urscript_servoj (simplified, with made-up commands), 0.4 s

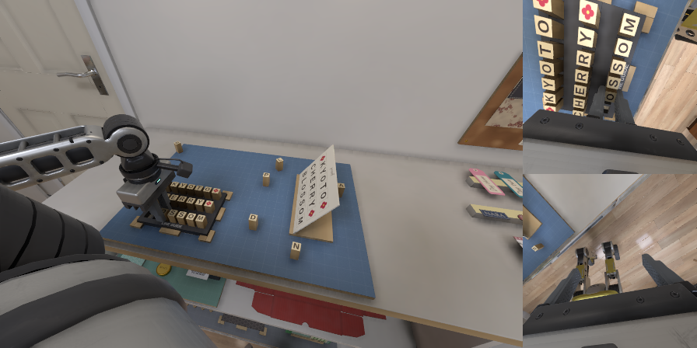R joints 125 52 -90 127 -56 98 -102, 290 -171 264, 0 0 -100, 0 -100 0, 110. L joints 107 118 -113 133 79 -90 -48, 215 427 46, 0 0 -100, -91 -42 0, 17. Torso joints 350. Base. Head 37 40. Camera 107 51 432, 61 46 -65, 60 -80 0
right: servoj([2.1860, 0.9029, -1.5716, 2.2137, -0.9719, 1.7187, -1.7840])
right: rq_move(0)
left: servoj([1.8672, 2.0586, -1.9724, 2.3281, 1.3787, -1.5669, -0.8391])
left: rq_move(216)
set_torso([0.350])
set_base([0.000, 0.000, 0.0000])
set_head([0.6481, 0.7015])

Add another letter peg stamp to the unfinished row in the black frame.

left: servoj([1.8660, 2.0589, -1.9738, 2.3296, 1.3767, -1.5650, -0.8378])
left: rq_move(186)
set_base([0.000, 0.000, -0.0002])
